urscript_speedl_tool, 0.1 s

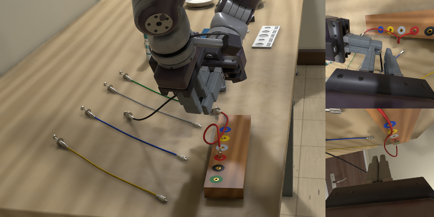R 28 408 833, -37 50 -79, 91 0 -42, 6. L 17 387 815, 21 87 45, -36 50 -79, 24. Camera 489, -5 44 90, 99 10 0

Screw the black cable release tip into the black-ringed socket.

speedl(in_tool([0.000, 0.000, 0.000, 0.00, 0.00, 0.00]), a=5) # right
rq_move(254) # right
speedl(in_tool([0.001, 0.004, 0.025, 0.08, -0.05, 0.03]), a=5) # left
rq_move(189) # left
